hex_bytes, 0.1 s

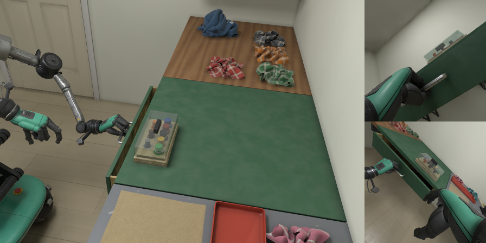R -434 736 838, 9 100 1, 99 -9 9, 75, tips 15 2 125, 24 91 126, 7 91 125, -10 40 66, -21 39 59. L -185 897 1081, 91 36 -20, -36 93 8, 0, tips 15 -41 124, 22 -46 124, 5 -42 122, -10 -43 56, -22 -42 51. Base. Camera 1643, 3 60 80, 100 -5 0

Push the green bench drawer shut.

8008008008008008003998008008008008008008008008008008008008008008007FC7DA870800800800FFF800800800800800800800800800800800800800800800800800800
